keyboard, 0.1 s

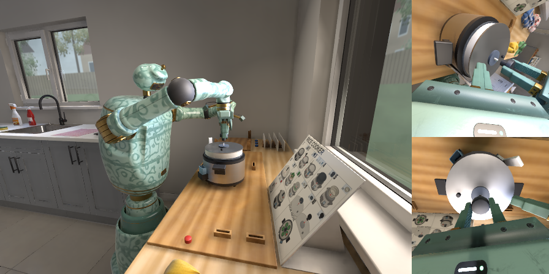R 80 209 882, 1 100 0, -3 0 100, 38. L 101 238 971, -16 71 -69, -16 -71 -69, 0. Base. Camera 457, -1 24 97, 100 3 0

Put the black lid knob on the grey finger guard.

R> a1 f2 s1 x12
